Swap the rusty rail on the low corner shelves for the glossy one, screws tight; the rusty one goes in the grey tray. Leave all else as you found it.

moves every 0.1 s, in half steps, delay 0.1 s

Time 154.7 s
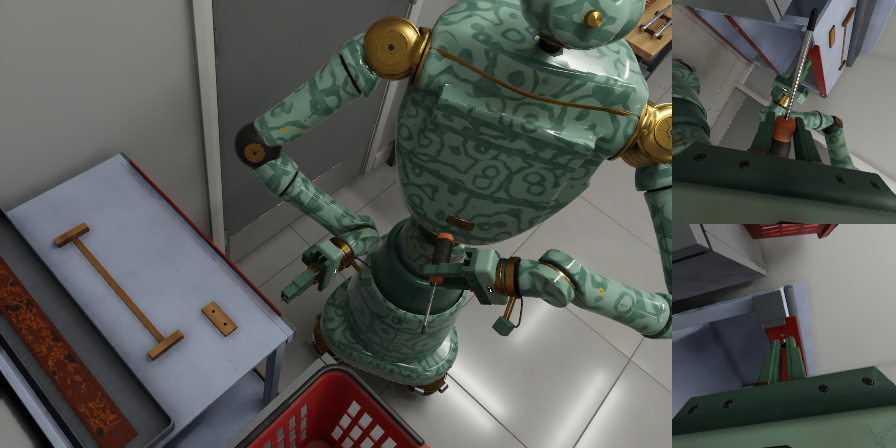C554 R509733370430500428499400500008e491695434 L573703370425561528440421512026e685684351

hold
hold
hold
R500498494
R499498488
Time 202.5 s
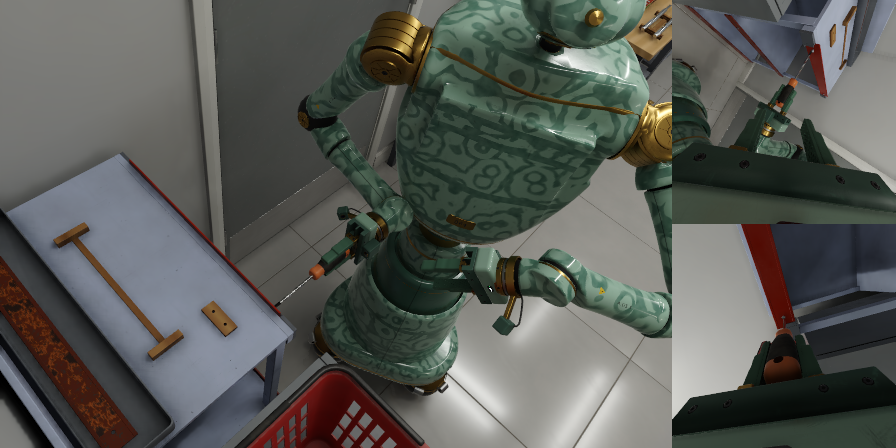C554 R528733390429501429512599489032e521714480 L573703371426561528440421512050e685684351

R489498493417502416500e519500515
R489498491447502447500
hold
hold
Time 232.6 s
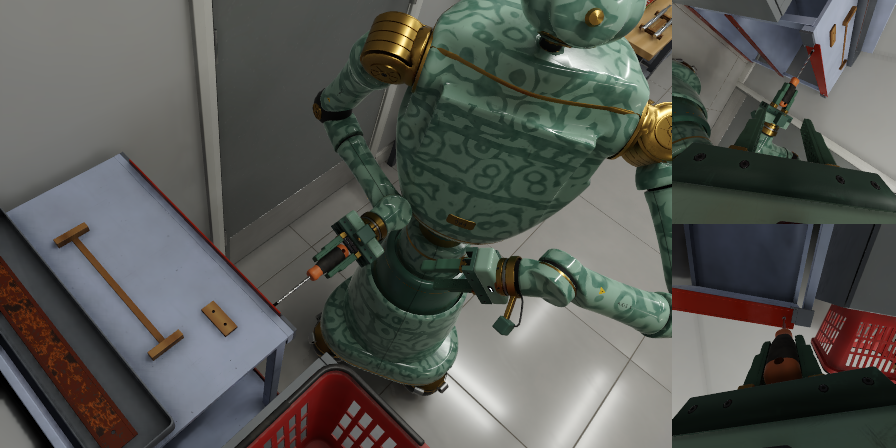C554 R527732388429503430566539435031e530714487 L573703371426561528440421512050e685684351

R491498492
R494498495498500499500 L498500499500500500506
R501498504500500500500 L491504505
R510498514503498503500 L481510512
R520496532509490510500 L464518525
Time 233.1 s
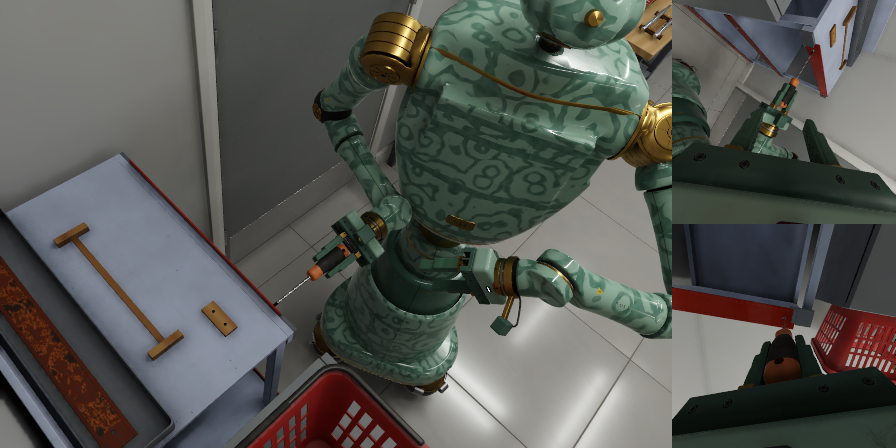C554 R527732388429503429566539436031e530714488 L572704371426561528440421512056e684685351

R525492549515478516500 L449524540
R517490551522464527500 L434532551
R505490544527456534500 L424538554
R498490534528454538500e382424510 L424538554
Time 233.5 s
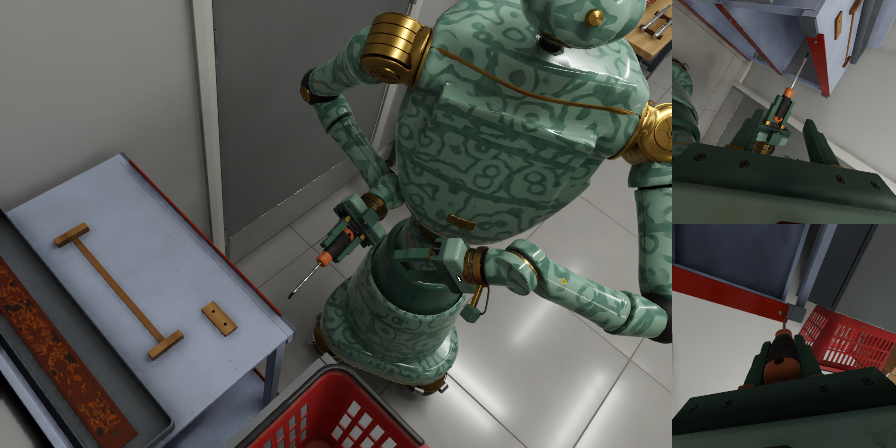C554 R531731398443504418569557455031e521707494 L560710379426561528440421512056e673690352

R497488526525456536500 L430536552
R496490516517466528500 L431534550
R497492509510478520500 L433534549
R497496505505490509500 L451524538
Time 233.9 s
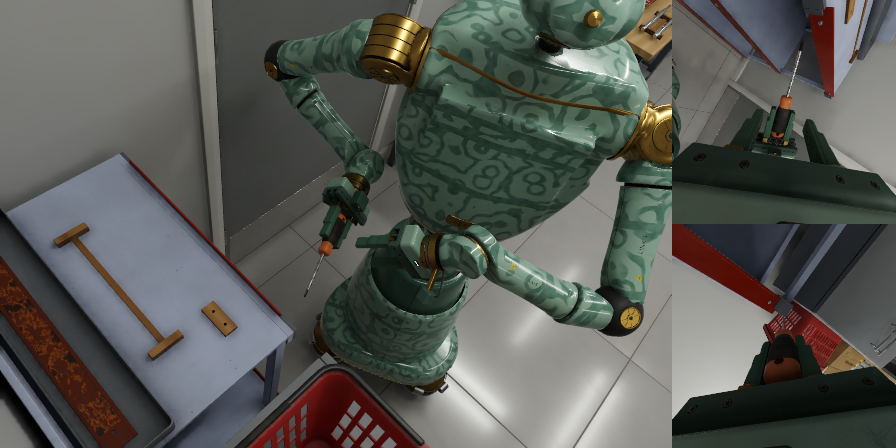C554 R531729403467508406562577485031e500692495 L545718390426561528440421513056e657698358

R501498502 L469516524
L486506510
L497502503
hold
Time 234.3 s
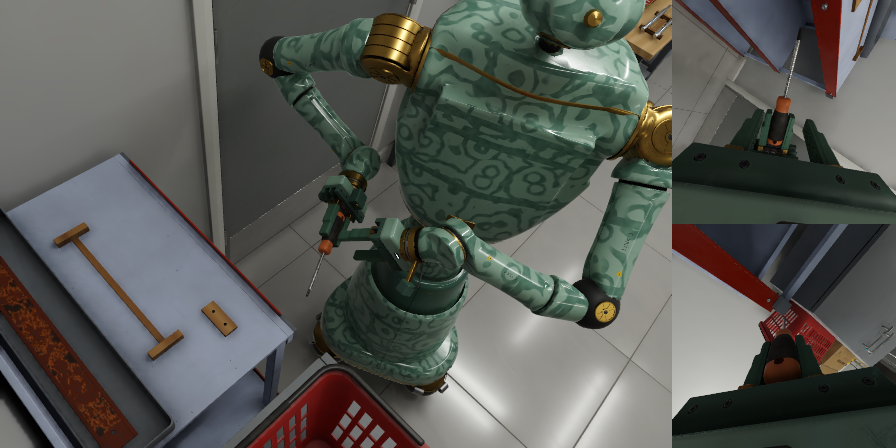C554 R530729403469509405561579488031e497689494 L539721394426561528440421513056e649701362

hold
hold
hold
L502498499
R500498500501500502500
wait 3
L489512505500498500494
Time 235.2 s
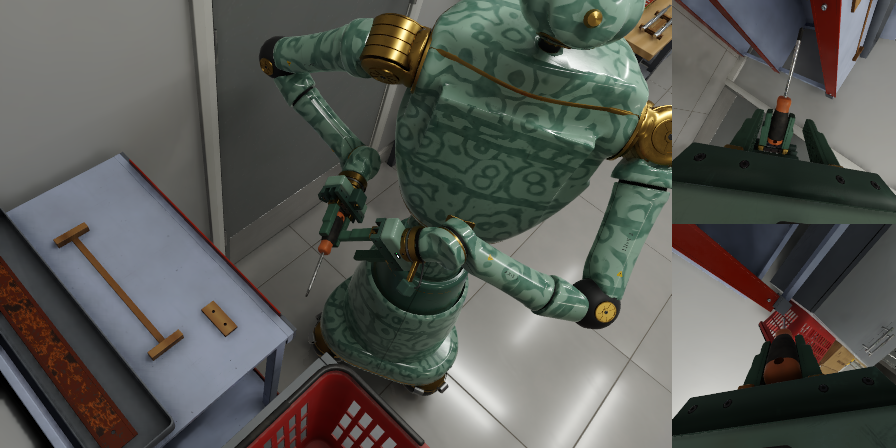C554 R530729403469509405560579488031e497689494 L539721394426561528440421513056e649701362

L474524510498498501500
L458536514498498501500
L455540516496498501500
L460536514
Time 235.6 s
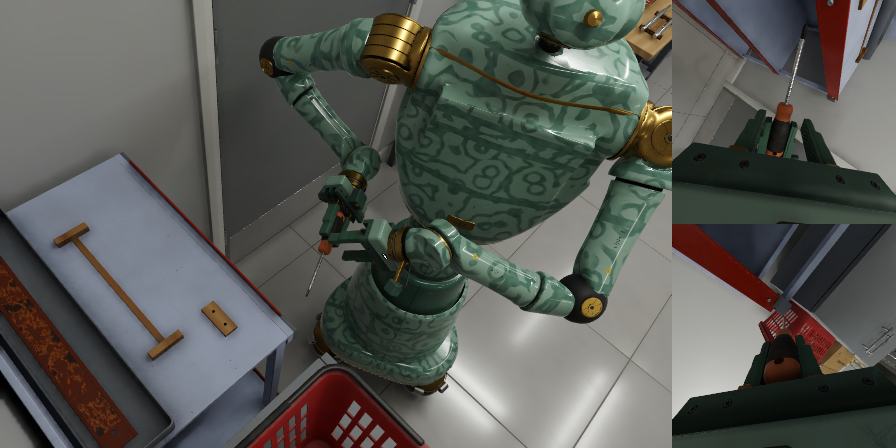C554 R530729403469509405560579488031e497689494 L533727396425561527440421513050e645703365

L468526512
L476518509500498500500
L481514508
hold
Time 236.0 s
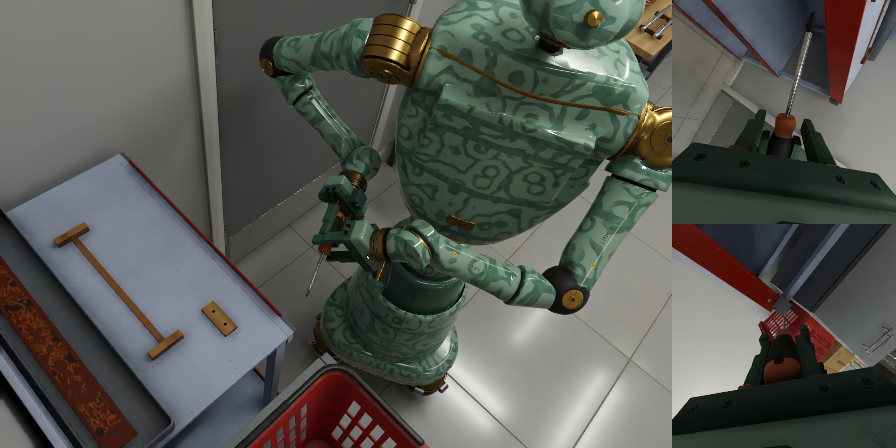C554 R530729403469509405560579488031e497689494 L526732398425561526440421513050e639705370

hold
hold
L500500500
L500500500500500500460
L501500502500500500460
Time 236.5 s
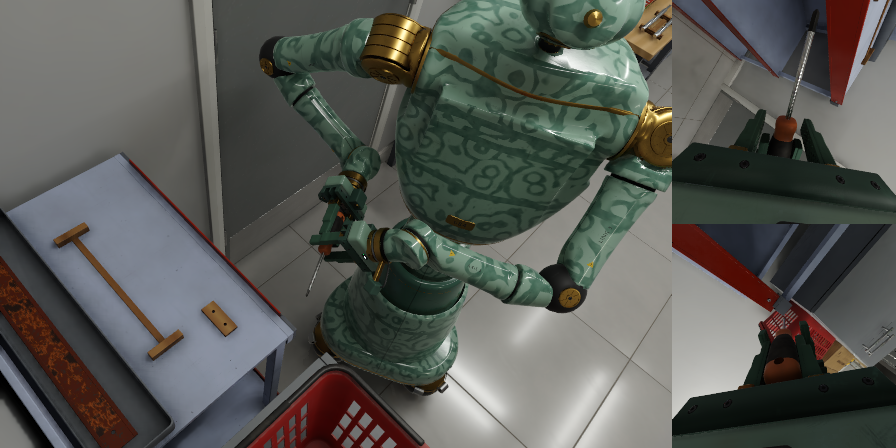C554 R530729403469509405560579488031e497689494 L526733398425561525440421513050e638705371

L500498500500500500467
L502500499
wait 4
R500500500500500500520
hold
hold
hold
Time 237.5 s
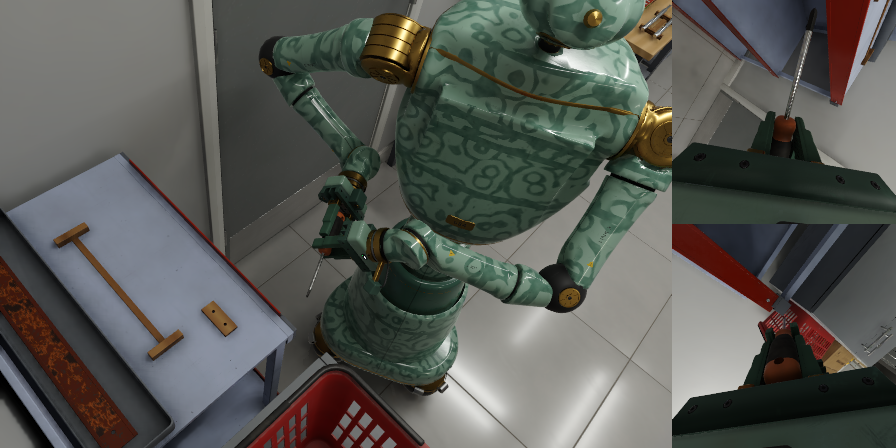C554 R531729403470509405561579489031e497689494 L525733398425561525440421513026e638705371

hold
hold
hold
hold
R501498502496496501500
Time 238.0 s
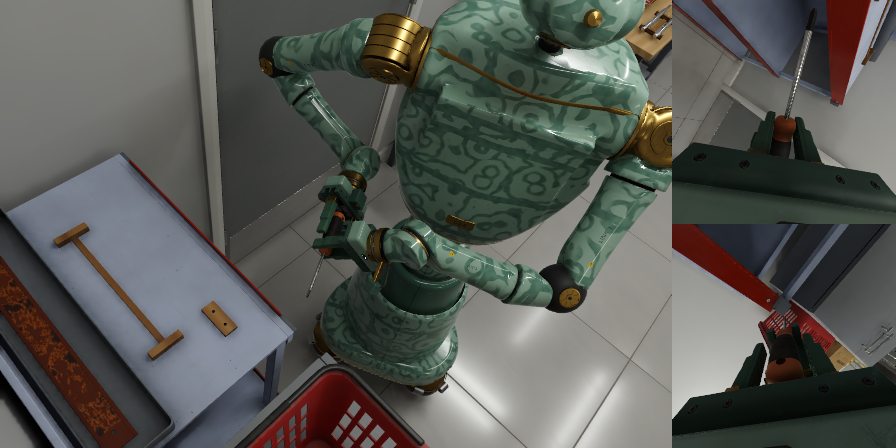C554 R530729403470509405560579488051e497689494 L526733398425561525440421513026e638705371

R501498502490488501500
R503498503484478503500
R503498503476470505500
R504498505473464506500
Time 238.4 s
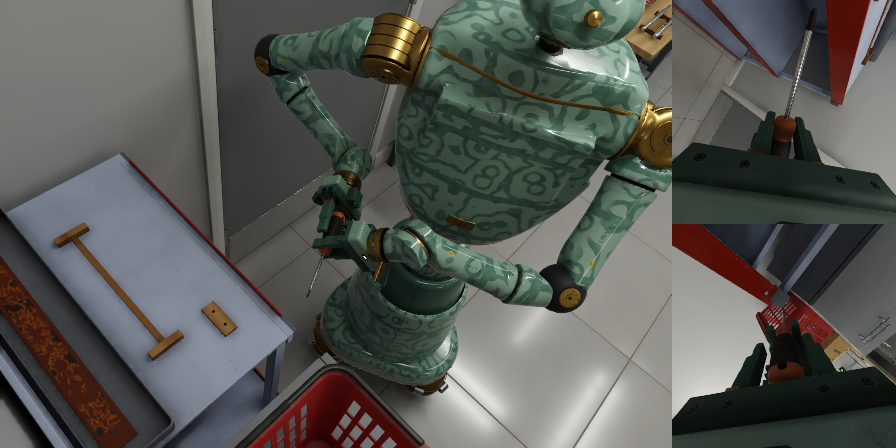C554 R531728403480501402560579488051e495687493 L526733398425561525440421513026e638705371

R506496507471462507500
R507496508471460507500
R507498508471460507500
R505498509474466505500
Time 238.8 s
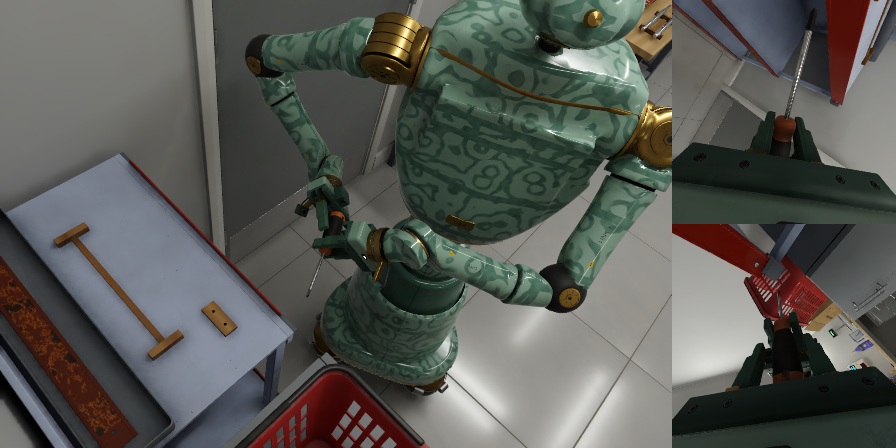C554 R532728405508480402560579488051e490685489 L526733398425561525440421513026e638705371

R502498508478472504500
R502498506486482502500
hold
R502498501500498500460
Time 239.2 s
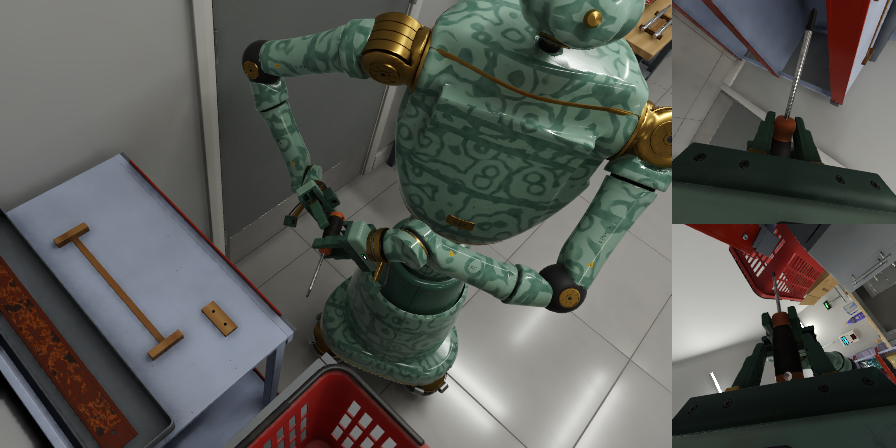C554 R532728406525467409561579489051e489686485 L526733398425561525440421513026e638705371

R502498499500500500460
R500500500500500500460
hold
hold
hold
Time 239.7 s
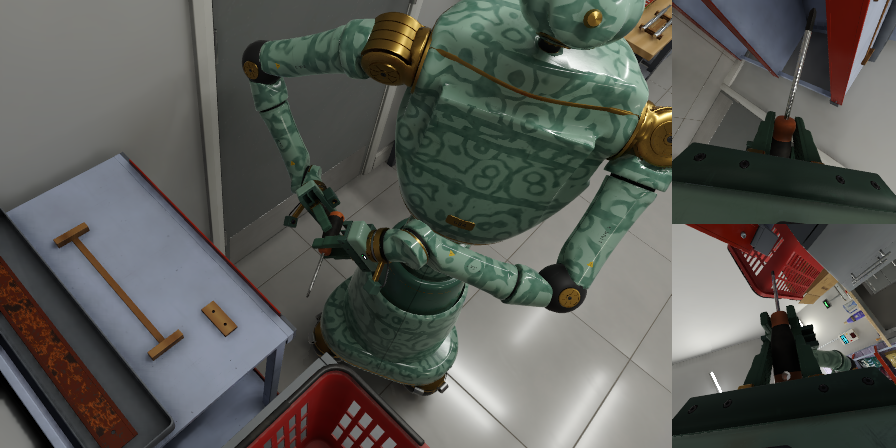C554 R532728406526468409561579489031e489686485 L525733398425561525440421513026e638705371

L502500501500500500525
hold
hold
L500498500
hold
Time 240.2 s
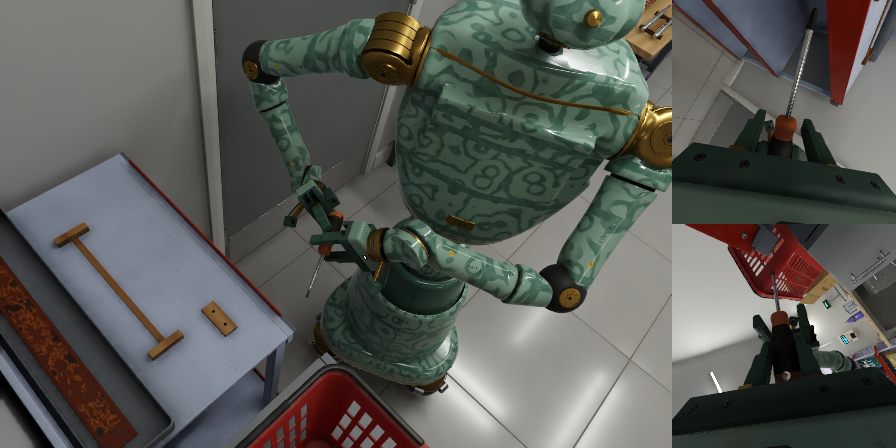C554 R532728406525468409561579489031e489686485 L526733399425561525440421513051e638705371

hold
L512490497
L528476490
R502496499 L553460480
R502490499 L574446470
